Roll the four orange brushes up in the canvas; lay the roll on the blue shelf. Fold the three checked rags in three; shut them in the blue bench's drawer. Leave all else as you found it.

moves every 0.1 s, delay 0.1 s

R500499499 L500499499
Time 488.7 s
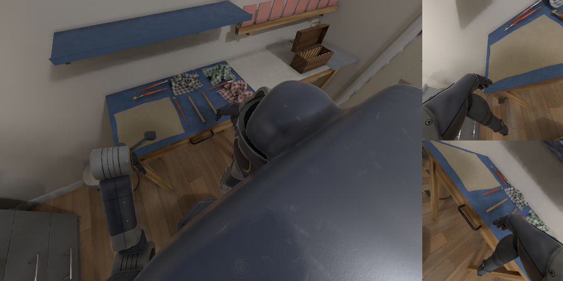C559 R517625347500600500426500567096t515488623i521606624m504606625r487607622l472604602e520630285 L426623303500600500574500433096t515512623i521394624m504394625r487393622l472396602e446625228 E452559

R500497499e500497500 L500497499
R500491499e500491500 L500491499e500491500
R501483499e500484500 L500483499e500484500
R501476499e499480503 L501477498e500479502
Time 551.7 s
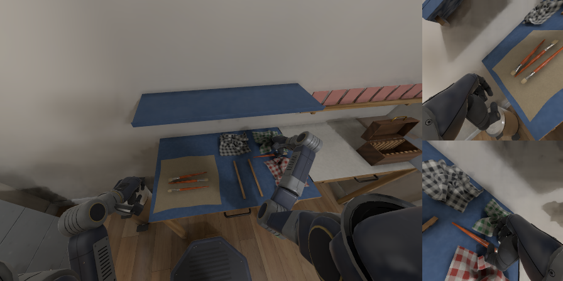C549 R582652364500600500486500599009t518530606i518564608m506543574r490540566l479539560e551628278 L428640305500600509496509400007t518469606i518437608m507457574r490460566l479461560e448629212 E491549

R501508499
R501508499
R501508499
R501507499
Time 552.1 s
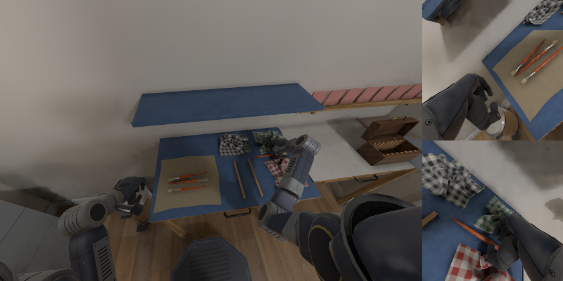C549 R583656364500600500486500599009t518530606i518564608m506543574r490540566l479539560e550628277 L428640305500600509496509400007t518469606i518437608m507457574r490460566l479461560e448629212 E491549

R501507499
R500507499
R500506499
R499503499
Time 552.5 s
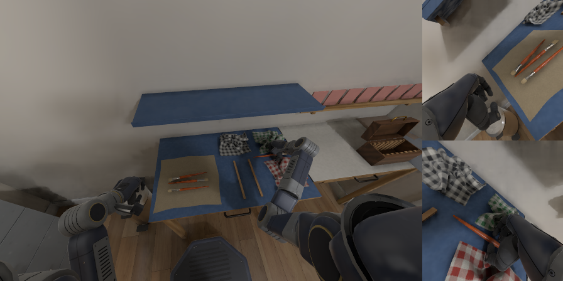C549 R583659364500600500486500599009t518530606i518564608m506543574r490540566l479539560e550628276 L428640305500600509496509400007t518469606i518437608m507457574r490460566l479461560e448629212 E491549

R500501499
hold
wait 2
Rt500505500i500495501
hold
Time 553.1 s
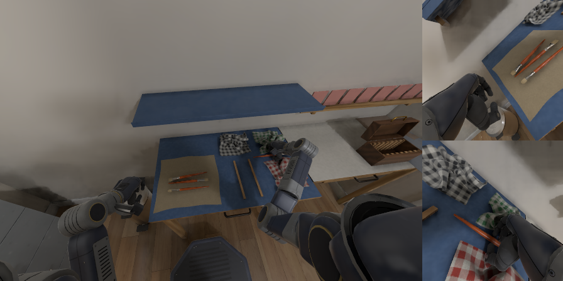C549 R583660364500600500486500599009t518530606i518564607m506543574r490540566l479539560e550628276 L428640305500600509496509400007t518469606i518437608m507457574r490460566l479461560e448629212 E491549

hold
Rt500502500i501495500
Rt499500500i501495500
Rt500498499i500498499
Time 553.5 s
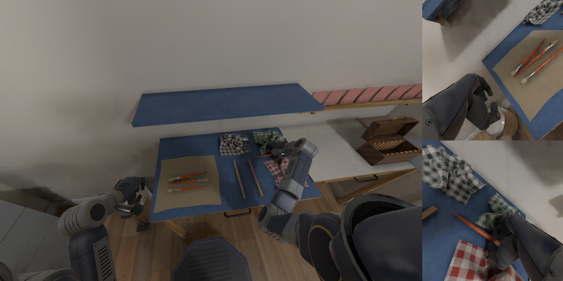C549 R583660364500600500486500599002t518534607i518559608m506543574r490540566l479539560e550628276 L428640305500600509496509400007t518469606i518437608m507457574r490460566l479461560e448629212 E491549

Rt500503498i500496498m500500497r500500498l500501498
Ri501496498r500500497l501500497
Rm500500497r500500497l501500497
Rm500500497r500500497l501500497
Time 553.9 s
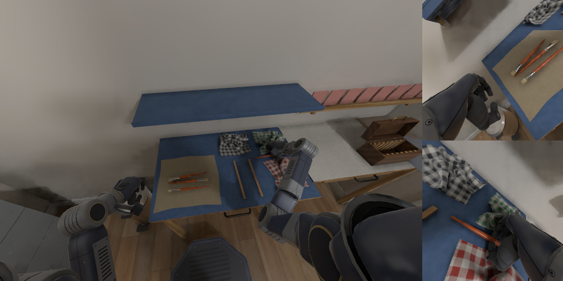C549 R583660364500600500486500599002t517534606i519557607m507544572r490540564l479539557e550628276 L428640305500600509496509400007t518469606i518437608m507457574r490460566l479461560e448629212 E491549

Rm500500497r500500497
Rt501504498m500500497r500500497l500500498
Rm500500497r500500497l500501498
R499498499
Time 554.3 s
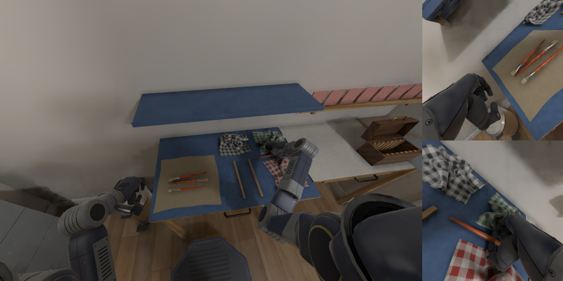C549 R583660364500600500486500599001t518534606i519557607m507544568r490540560l479539554e550628276 L428640305500600509496509400007t518469606i518437608m507457574r490460566l479461560e448629212 E491549

R499494499m500500497r500501498l500501499
R500491500
R500489500
R500490499i500495498m500501499r499501499l500501499
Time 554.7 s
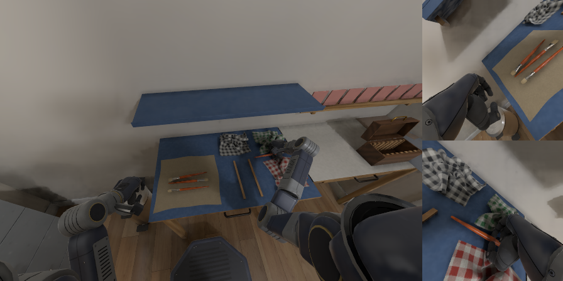C549 R583657364500600500486500599001t518534606i519557608m507544565r490541558l479540553e551628277 L428640305500600509496509400007t518469606i518437608m507457574r490460566l479461560e448629212 E491549

R500490499
R500492499
hold
hold
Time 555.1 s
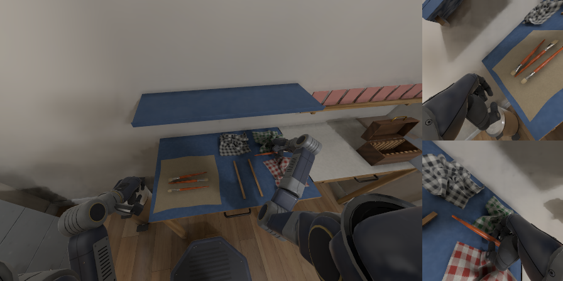C549 R583654364500600500487500599002t518534606i518557608m507545564r490542557l478541552e551628278 L428640305500600509496509400007t518469606i518437608m507457574r490460566l479461560e448629212 E491549

hold
R499498499 L498500499
R498496499 L497500498500501500500
R497494498 L495499497
R496491497 L493499496500502500500
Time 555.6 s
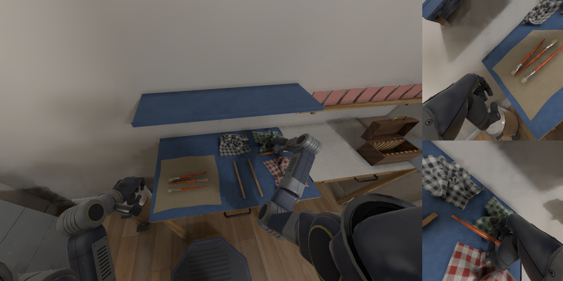C549 R583653364500600500486500599002t518534606i518557608m507545564r490542557l478541552e551628278 L427640305501600509495509400007t518469606i518437608m507457574r490460566l479461560e448629212 E491549

R494489495 L492500496
R492488495 L492500496500502500500
R489489493 L492500496500502500500
R485491491 L492500496500502500500
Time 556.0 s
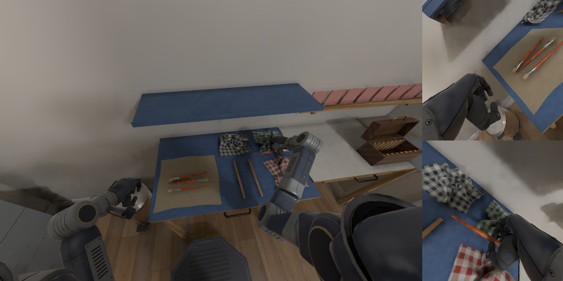C549 R579648362500600500487500599002t518534606i518557608m507545564r490542557l478541552e550628277 L424640303501600508492509401007t518469606i518437608m507457574r490460566l479461560e449630215 E491549

R480495488 L492499496500502500500
R477498486 L493499496500502500500
R475499485501500500500 L493500496500502500500
R474500485 L493500496500502500500
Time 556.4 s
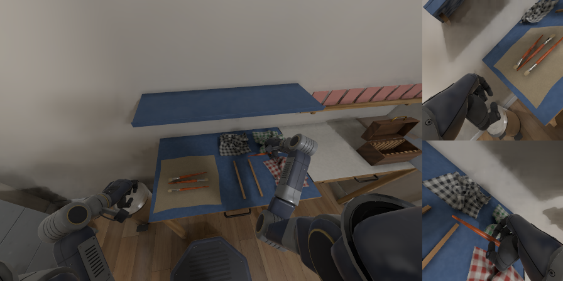C549 R571647357500600500487500599002t518534606i518557608m507545564r490542557l478541552e548630271 L421640302501600508489508401007t518469606i518437608m507457574r490460566l479461560e450630217 E491549

R473500485 L494500497
R473500485 L497500498
R473500485
R473500485 L499499499
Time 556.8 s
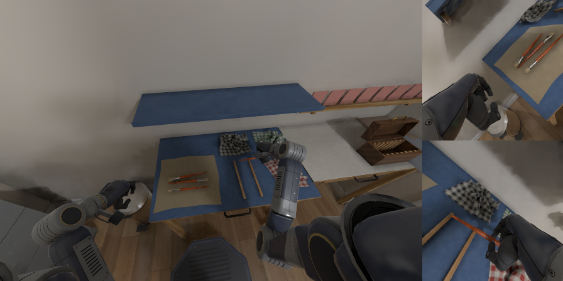C549 R557647350500600501487499599002t518534606i518557608m507545564r490542557l478541552e546632259 L419640301501600508488508401007t518469606i518437608m507457574r490460566l479461560e450631218 E491549

R473500485501500501500
R474500485 L500500499
R474500485
R473500485
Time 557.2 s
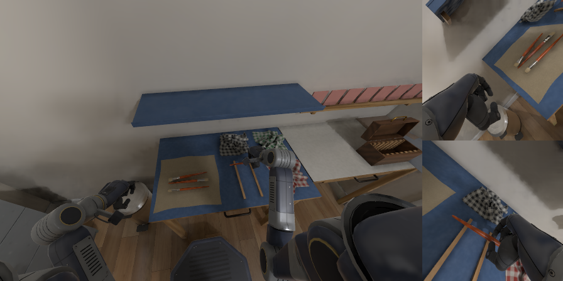C549 R545647344500600502487498599002t518534606i518557608m507545564r490542557l478541552e547633249 L419640301501600508488508401007t518469606i518437608m507457574r490460566l479461560e450631219 E491549

R473500485
R474500485
R474500485501500500500
R473500485
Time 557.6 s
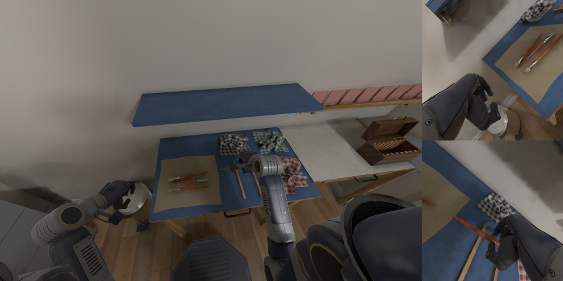C549 R533647338500600503487497599002t518534606i518557608m507545564r490542557l478541552e550632243 L419640301501600508488508401007t518469606i518437608m507457574r490460566l479461560e450631219 E491549

R473500485
R474500485
R474500485
R474500484
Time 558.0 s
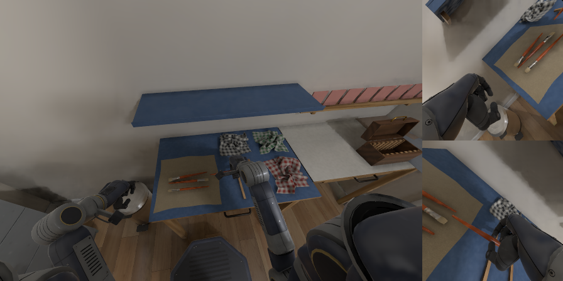C549 R521647331500600503487497599002t518534606i518557608m507545564r490542557l478541552e553632240 L419640301501600508488508401007t518469606i518437608m507457574r490460566l479461560e450631219 E491549

R474500484501500500500
R473500485
R473500485
R474500485
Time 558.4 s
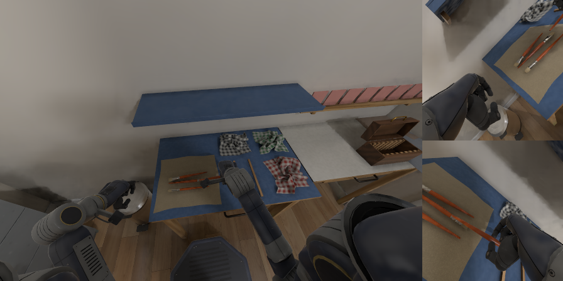C549 R509648325500600504487496599002t518534606i518557608m507545564r490542557l478541552e555632240 L419640302501600508488508401007t518469606i518437608m507457574r490460566l479461560e450631219 E491549

R474501485
R473501486501500501500
R473502487
R473503487
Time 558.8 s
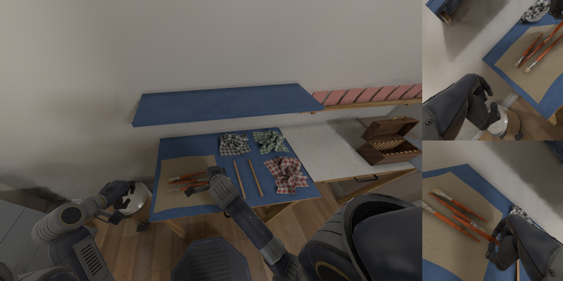C549 R497648319499600505487494599002t518534606i518557608m507545564r490542557l478541552e555632244 L419640301501600508488508401007t518469606i518437608m507457574r490460566l479461560e450631219 E491549

R472503488
R472504489
R473504489
R475504489
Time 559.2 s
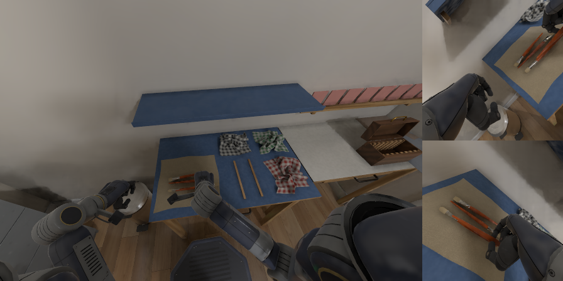C549 R484650314499600506487494599002t518534606i518557608m507545564r490542557l478541552e551633251 L419640301501600508488508401007t518469606i518437608m507457574r490460566l479461560e450631219 E491549

R480505490
R485507493
R491510495
R495512497
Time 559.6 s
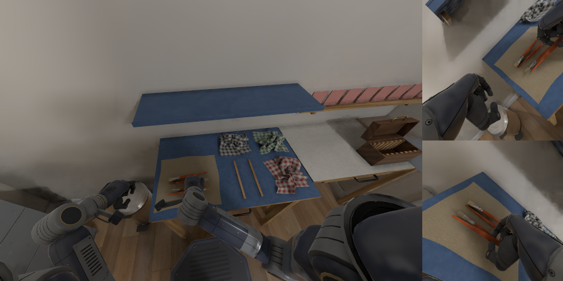C549 R477653311499600506487494599002t518534606i518557608m507545564r490542557l478541552e549633254 L419640301501600508488508401007t518469606i518437608m507457574r490460566l479461560e450631219 E491549

R498511498
R500509499
R500506499
R501503499
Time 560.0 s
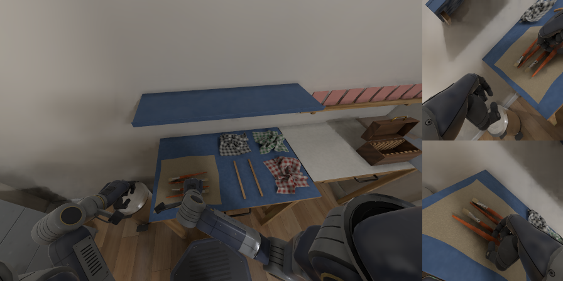C549 R476658311499600505487494599002t518534606i518557608m507545564r490542557l478541552e550633253 L419640301501600508488508401007t518469606i518437608m507457574r490460566l479461560e450631219 E491549

R501501499
hold
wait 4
L502499500
hold
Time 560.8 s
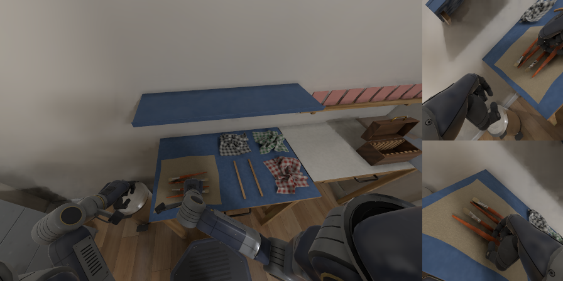C549 R476658311499600506487494599002t518534606i518557608m507545564r490542557l478541552e550633253 L419640302501600508488508401007t518469606i518437608m507457574r490460566l479461560e450631219 E491549

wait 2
Rt500502499i500498499
Rt500501500i500499500
Rt500498500i500501500
Rt500497500i500503500
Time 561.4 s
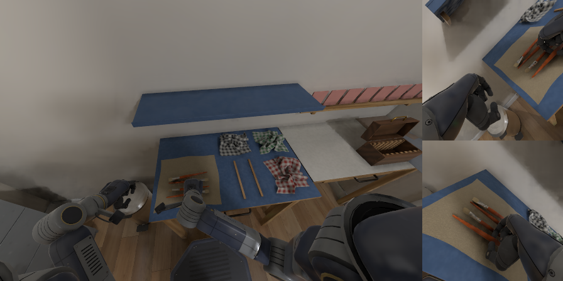C549 R476658311499600506487494599003t518533606i518558609m507545564r490542557l478541552e550633253 L419640302501600508488508401007t518469606i518437608m507457574r490460566l479461560e450631219 E491549

Rt500496500i500504500
Rt500497500
Rt500499500i499502500
Rt500501500
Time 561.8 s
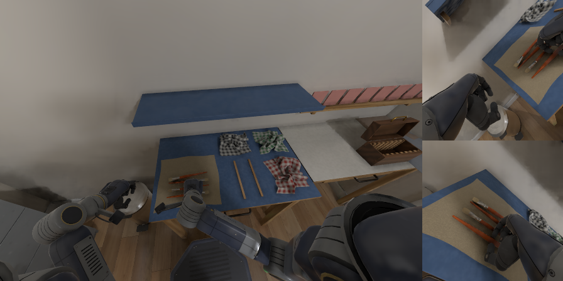C549 R476658311499600506487494599008t518530606i518561608m507545564r490542557l478541552e550633253 L419640302501600508488508401007t518469606i518437608m507457574r490460566l479461560e450631219 E491549

hold
hold
hold
hold
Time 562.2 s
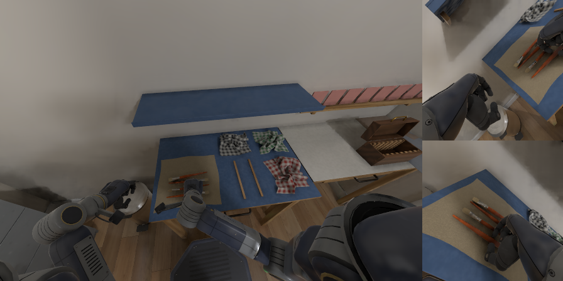C549 R476658311499600505487494599007t518531606i518562608m507545564r490542557l478541552e550633253 L419640302501600508488508401007t518469606i518437608m507457574r490460566l479461560e450631219 E491549

hold
hold
Ri500500499
hold
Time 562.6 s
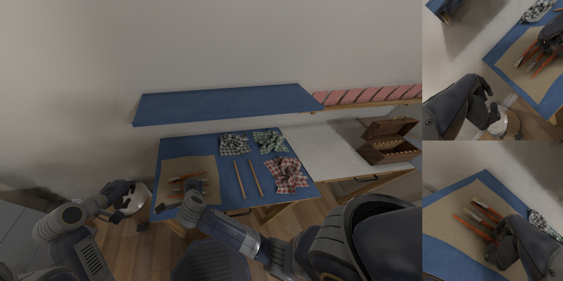C549 R476658311499600505487494599007t518531606i518562608m507545564r490542557l478541552e550633253 L419640302501600508488508401007t518469606i518437608m507457574r490460566l479461560e450631219 E491549

R500495499
R500490499i500502500m500499504r500500502l500499502
R501488499m500500506r500500504
R501488499m500500506r500499503l501498503
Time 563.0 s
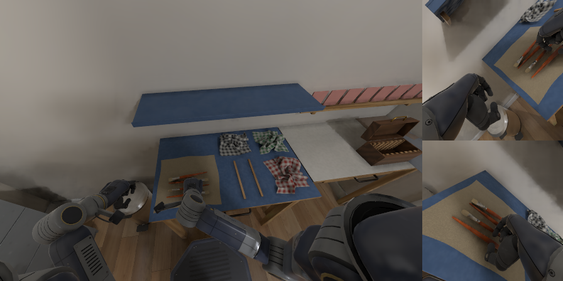C549 R476655311499600505487494599008t518531606i518563607m507544568r490541559l478541554e549633254 L419640302501600508488508401007t518469606i518437608m507457574r490460566l479461560e450631219 E491549

R501489499m500500506r500500502l501499503
R500489499i500499500r500500502
R500493499r500500502l500500502
Rr500500502l500500502
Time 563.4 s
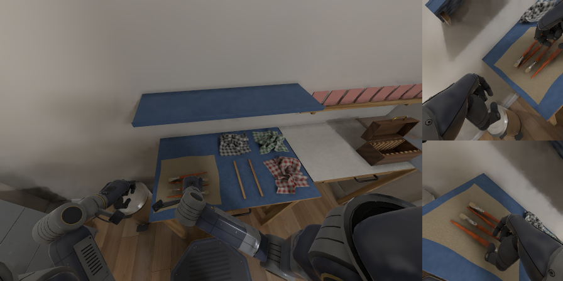C549 R476651311499600505487494599008t518531606i518563607m507544573r490541563l479539557e548633255 L419640302501600508488508401007t518469606i518437608m507457574r490460566l479461560e450631219 E491549

Rr500500502
Rr500500502l500500502
Rm500500501r500500502
Rl501500501
R501499500r500499501
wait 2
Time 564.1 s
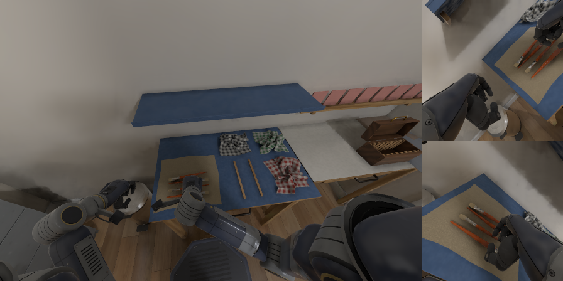C549 R476651311499600505487495599007t518531606i518563607m507544574r490540566l479539559e547633256 L419640302501600508488508401007t518469606i518437608m507457574r490460566l479461560e450631219 E491549

R501500499
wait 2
R499496502
R498493505
R495492509498500499500 L500500499
R493492512495500498500
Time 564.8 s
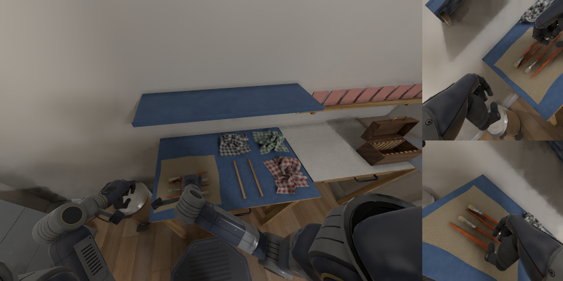C549 R475649312499600506487494599007t518531606i518563607m507544574r490540566l479539559e546633257 L419640302501600508488508401007t518469606i518437608m507457574r490460566l479461560e450631219 E491549

R492492514494500497500
R491494515493500497500
R490496516492499497500
R491497516492499497500
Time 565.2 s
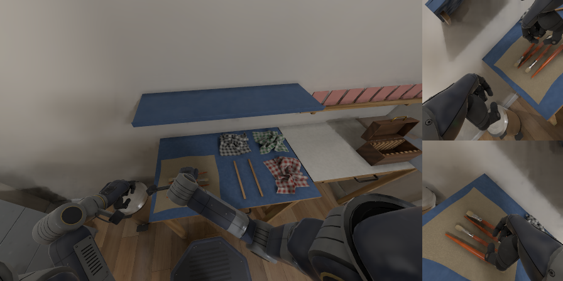C549 R472647318503600496487504599007t518531606i518563607m507544574r490540566l479539559e538631266 L419640302501600508488508401007t518469606i518437608m507457574r490460566l479461560e450631219 E491549

R493498514493500498500
R495499510495500498500
R498499504
hold
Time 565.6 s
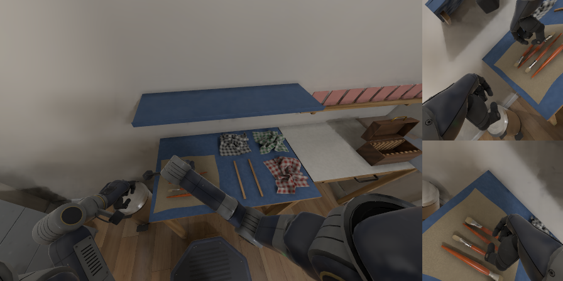C549 R468646324508599485487515598007t518531606i518563607m507544574r490540566l479539559e531627274 L419640301501600508488508401007t518469606i518437608m507457574r490460566l479461560e450631218 E491549

hold
hold
Ri500500501
Rt500497505i499503505m499500504r500500501
Rt500486514i499517515m499501519r500499514l501498505
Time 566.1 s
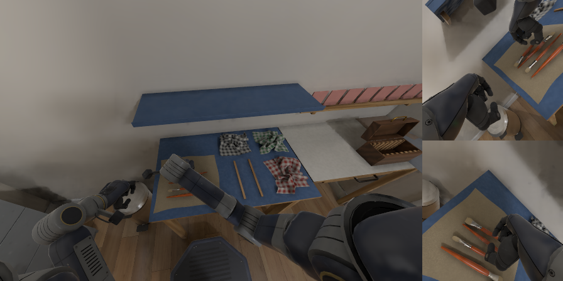C549 R468646324508599485487515598008t518531606i518563608m507544575r490540566l479539559e531627274 L419640301501600508488508401007t518469606i518437608m507457574r490460566l479461560e450631218 E491549

Rt500471517i501533516m497522541r498511539l501500525 L501499499
Rt498466512i503533510m497555544r495545553l497523545
Rt498473503i504524501m499553528r497561538l490557539
Rt498485499m501535508l492562515
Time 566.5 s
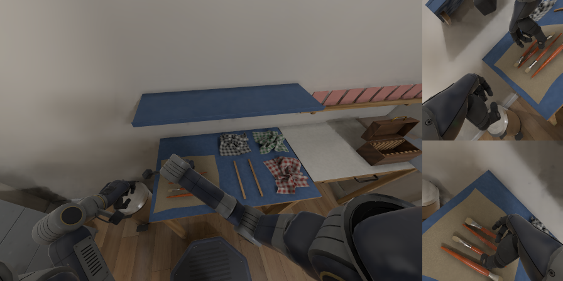C549 R468646324508599486487515598063t517503625i518596626m503566617r488552608l479540588e531627274 L419640301501600508488508401007t518469606i518437608m507457574r490460566l479461560e450631218 E491549

Rt499493498m501517500r502522500l497537498
Rr501511498l500516494
Rr500508499
hold
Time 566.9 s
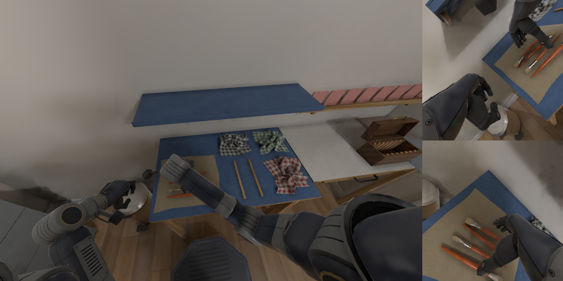C549 R468646324508599486487515598096t515488623i521606624m504605625r487602622l472601604e531627274 L419640301501600508488508401007t518469606i518437608m507457574r490460566l479461560e450631218 E491549

R501501499r500502500l500502499
R501503499
R501505500
R501507500
